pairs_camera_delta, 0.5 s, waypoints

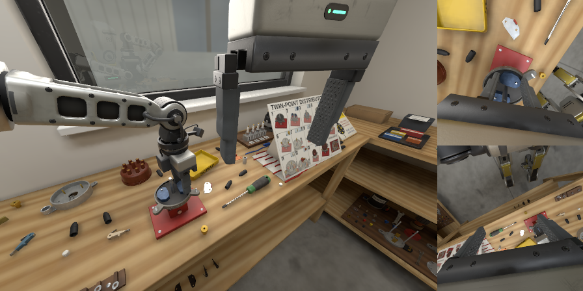R 67 -5 167, 0 86 51, -95 16 -26, 110. L -104 110 418, 1 85 52, 65 39 -65, 44. Base. Head -18 31. Camera 413, 0 -86 -51

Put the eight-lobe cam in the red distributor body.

R: position x=+0 y=+0 z=+0 | L: position x=-2 y=-7 z=-5 rotation rx=+0.1 ry=+0.0 rz=+0.0 grip=+15 | base forward=+0 left=+0 turn_left=+0.0
